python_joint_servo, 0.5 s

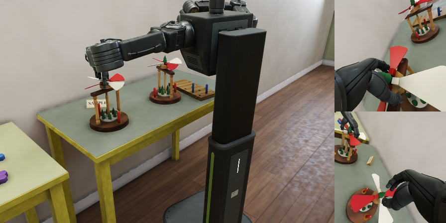R joints 101 43 -89 128 74 -66 50, 428 -33 1203, 0 0 -100, 75 66 0, 25, tips 13 20 104, 20 58 105, 5 59 105, -9 33 55, -18 33 49. L joints 99 108 -113 124 89 -43 -15, 370 396 1063, 1 -1 -100, -89 46 -1, 63, tips 13 -2 105, 20 -77 105, 6 -77 105, -8 -34 55, -18 -33 50. Torso joints 857. Base. Camera -841 836 1521, 75 -50 -44, -55 -83 0
right.servo_j([1.766, 0.743, -1.553, 2.232, 1.298, -1.145, 0.866])
right.gripper.move(0.025)
right.move_thumb(0.013, 0.020, 0.104)
right.move_index(0.020, 0.058, 0.105)
right.move_middle(0.005, 0.059, 0.105)
right.move_ring(-0.009, 0.033, 0.055)
right.move_little(-0.018, 0.033, 0.049)
left.servo_j([1.729, 1.880, -1.967, 2.158, 1.557, -0.748, -0.256])
left.gripper.move(0.063)
left.move_thumb(0.013, -0.002, 0.105)
left.move_index(0.020, -0.077, 0.105)
left.move_middle(0.006, -0.077, 0.105)
left.move_ring(-0.008, -0.034, 0.055)
left.move_little(-0.018, -0.033, 0.050)
torso.move(0.857)
base.move(0.000, 0.000, 0.000)

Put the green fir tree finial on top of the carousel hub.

right.gripper.move(0.026)
right.move_thumb(0.012, 0.020, 0.104)
right.move_little(-0.017, 0.033, 0.050)
left.servo_j([1.723, 1.877, -1.959, 2.169, 1.520, -0.756, -0.217])
left.gripper.move(0.039)
left.move_thumb(0.013, -0.012, 0.104)
left.move_index(0.019, -0.070, 0.105)
left.move_middle(0.006, -0.070, 0.105)
left.move_ring(-0.008, -0.034, 0.053)
left.move_little(-0.017, -0.033, 0.049)
